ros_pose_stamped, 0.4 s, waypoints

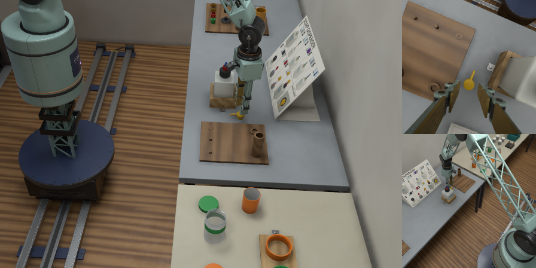R 865 -228 812, 0 0 -100, -26 97 0, 48. Camera 703 -1637 1946, 0 73 -68, 100 4 4
pose: {position: {x: 0.8653, y: -0.2283, z: 0.8118}, orientation: {x: 0.130, y: -0.992, z: -0.001, w: 0.001}}
gripper: {position: 0.0482}

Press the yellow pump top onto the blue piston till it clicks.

pose: {position: {x: 0.8649, y: -0.2285, z: 0.7723}, orientation: {x: 0.130, y: -0.991, z: 0.000, w: 0.000}}
